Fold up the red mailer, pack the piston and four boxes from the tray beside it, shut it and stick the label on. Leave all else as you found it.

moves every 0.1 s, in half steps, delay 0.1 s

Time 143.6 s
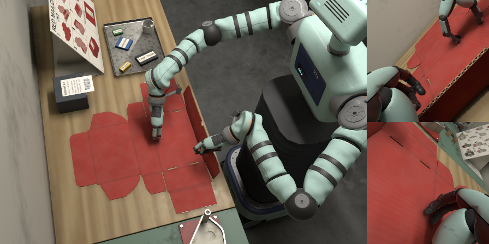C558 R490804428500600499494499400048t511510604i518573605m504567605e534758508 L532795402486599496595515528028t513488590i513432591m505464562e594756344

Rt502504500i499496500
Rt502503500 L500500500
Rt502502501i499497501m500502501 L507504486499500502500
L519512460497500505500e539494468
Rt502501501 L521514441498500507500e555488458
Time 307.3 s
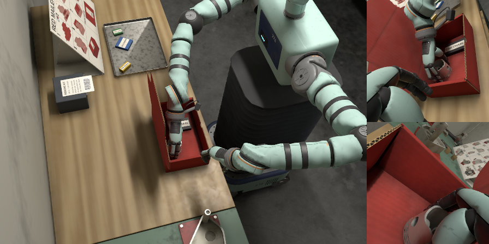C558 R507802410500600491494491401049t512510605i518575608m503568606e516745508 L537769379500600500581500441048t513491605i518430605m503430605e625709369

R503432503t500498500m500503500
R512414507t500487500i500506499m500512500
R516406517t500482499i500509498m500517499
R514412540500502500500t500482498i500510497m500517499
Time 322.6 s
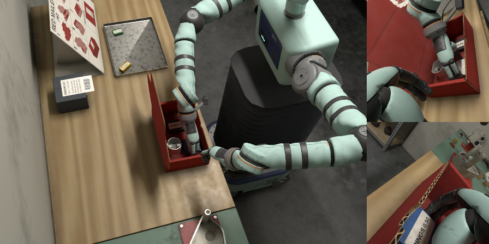C558 R521803414500600500525500403056t512506604i518574605m504574605e517742507 L537769379500600500581500441048t513491605i518430605m503430605e625709369

R500432502t500493500i500506500m500506500
R495410503t500491500i500508500m500508500
R488402509i500506500m500505500
R478414534500508500500t500497500i500502500m500502500e478444534
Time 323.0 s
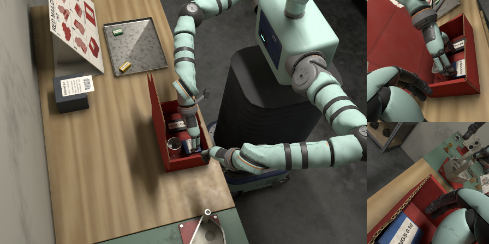C558 R520790413499600500525500403067t512500604i518579605m504580605e515735508 L537769379500600500581500441048t513491605i518430605m503430605e625709369

R470432563500518500500e466438562
R466460587500524498500e461446584
R467486601500528498500
R467498609502530500500
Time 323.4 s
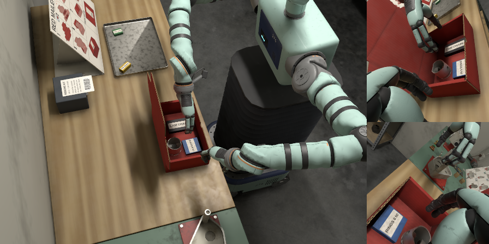C558 R514776425499600499513499401073t512497604i518582605m504582605e508721521 L537769379500600500581500441048t513491605i518430605m503430605e625709369

R467496607502530500500
R469498607501530498500
R469498607501530498500
R467500607502534500500
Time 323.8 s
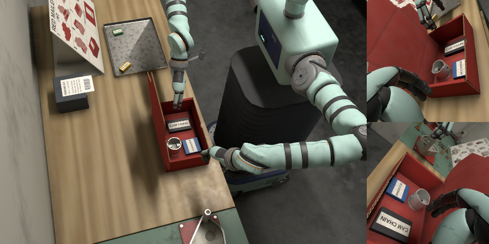C558 R506775448500600499490499400073t512497604i518582605m504582605e504713543 L537769379500600500581500441048t513491605i518430605m503430605e625709369

R462500606502538500500
R456500595500548500500
R450500582500558500500
R451500561502562500500
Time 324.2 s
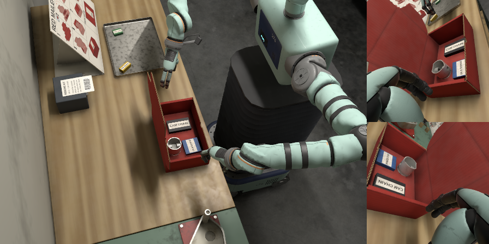C558 R498776470499600499461499408073t512497604i518582605m504582605e505709563 L537769379500600500581500441048t513491605i518430605m503430605e625709369

R453502543502562500500e505486503
R453500534500564500500e503484489
R452500532500564500500
R452502532500564500500
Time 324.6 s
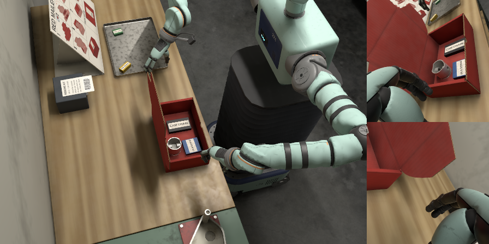C558 R487776481500600499423499436073t512497604i518582605m504582605e507706567 L537769379500600500581500441048t513491605i518430605m503430605e625709369

R452500530500564502500
R452500530502564501500
R454500530502564500500
R454498530500564500500
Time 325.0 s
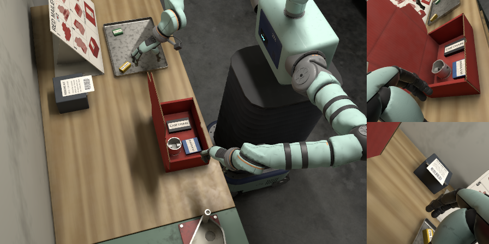C558 R475776488500600500401500485073t512497604i518582605m504582605e507703560 L537769379500600500581500441048t513491605i518430605m503430605e625709369

R452500530500564502500
R452502530500564502500e501492454
R452506532500562502500
R448526533500554502500
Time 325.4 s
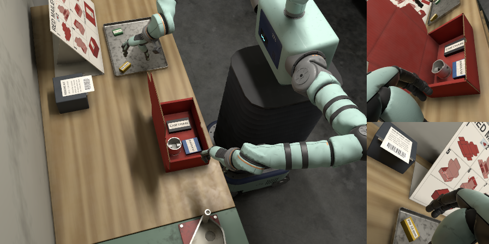C558 R465777493501600499404501527073t512497604i518582605m504582605e507702553 L537769379500600500581500441048t513491605i518430605m503430605e625709369

R447548534500542502500
R459556527500524502500
R474552519
R488530511
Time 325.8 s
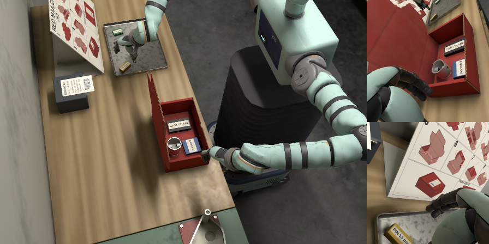C558 R455786499500600500417500556073t512497604i518582605m504582605e505708547 L537769379500600500581500441048t513491605i518430605m503430605e625709369

hold
R503498503500500500500
hold
hold
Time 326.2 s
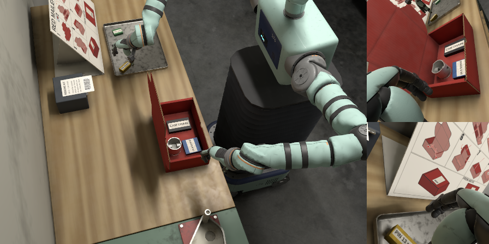C558 R453790501500600500417500556073t512497604i518582605m504582605e504711547 L537769379500600500581500441048t513491605i518430605m503430605e625709369

R502502501t500503500i500497500m500498500
R502506501500502500500t500508500i500492500m500492500
R503508503t500512500i500488500m500488500
R503508503t500511500i500489500m500488500
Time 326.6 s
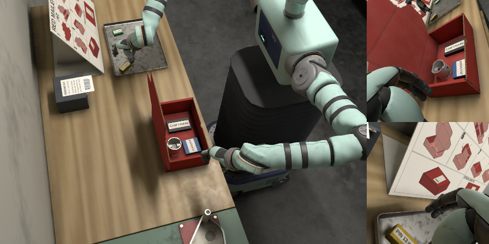C558 R453791501500600500418500557067t512500605i518578605m504580605e504712546 L537769379500600500581500441048t513491605i518430605m503430605e625709369

R503506503500502500500t500503500i500498500m500499500
R503508503t501510500i500494500m500498500
R503514503t500502500i500498500m500498500
R503520503498502500500t500505500i500495500
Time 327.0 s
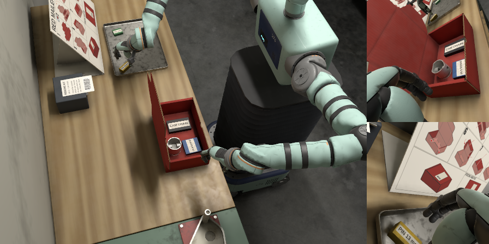C558 R453793501500600500418500558049t513509605i518570605m504572606e503713546 L537769379500600500581500441048t513491605i518430605m503430605e625709369

R503528503t500499500i500501500
R501532504i500501500
R500526502
R502518501
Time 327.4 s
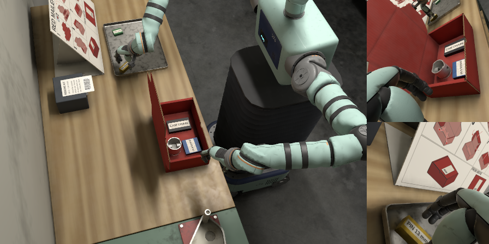C558 R453800501500600500419500559043t513512605i518567605m504568606e503717545 L537769379500600500581500441048t513491605i518430605m503430605e625709369

R502508501
hold
hold
Rt500503500i500497500m500497500
Rt500505500i500495500m500495500
